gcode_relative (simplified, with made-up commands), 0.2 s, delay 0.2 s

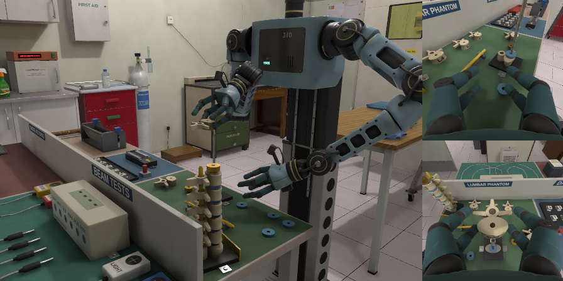R 425 -16 274, 83 0 -56, 0 -100 0, 69, tips 19 -43 131, 19 42 131, -19 33 132, -19 -33 132. L 383 125 89, 45 -78 -44, -87 -50 1, 44, tips 19 30 131, 19 -30 131, -19 -30 131, -19 30 131. Base. Camera 1064 781 484, -61 -74 -26, -77 64 0

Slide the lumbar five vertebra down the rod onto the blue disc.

T1 G91 G1 X-3.3 Y0.0 Z-6.9 A0.0 B-0.1 C-0.3 S69.1
T2 G91 G1 X-0.3 Y0.0 Z0.1 A0.0 B0.0 C0.0 S44.5
